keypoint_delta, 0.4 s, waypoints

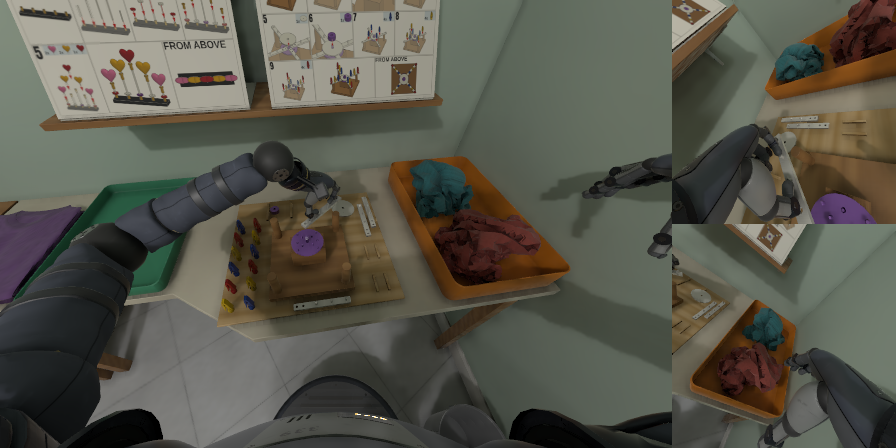R 439 252 233, 0 100 0, 0 0 100, 96, tips 15 -12 123, 21 106 124, 4 106 125, -13 107 122, -28 104 102. L -36 429 428, -1 100 1, -65 0 -76, 24, tips 17 -20 106, 17 -73 108, 7 -45 62, -10 -42 56, -22 -42 51. Base. Head 0 49. Camera 570, 0 75 66, 100 0 0

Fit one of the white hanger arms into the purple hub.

R500500500 L512515493512500508488501488t500493498i501506498m500500500r500499500l500500500 B500500500
